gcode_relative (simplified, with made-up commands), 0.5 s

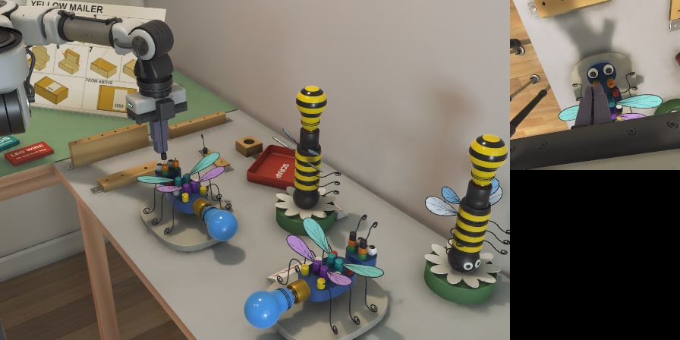R 547 23 910, 0 0 -100, 100 -3 0, 1. Base. Camera 31 -945 1493, 53 68 -51, 79 -62 0

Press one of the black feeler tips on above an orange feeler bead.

G91 G1 X1.4 Y-0.3 Z-7.5 A-0.2 B0.4 C-0.5 S0.0
